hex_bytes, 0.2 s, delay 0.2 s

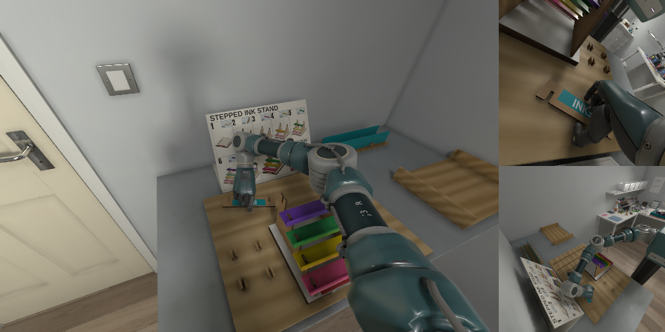R 0 552 452, 0 100 -1, 0 -1 -100, 34, tips 15 13 109, 15 81 111, 6 44 74, -10 40 66, -21 39 59. Base. Head -21 40. Camera 560, 0 64 77, 100 0 0

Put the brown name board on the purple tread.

7FD804805800800800BC88018217F28007E67FA800800800800800800800800800800800800800800
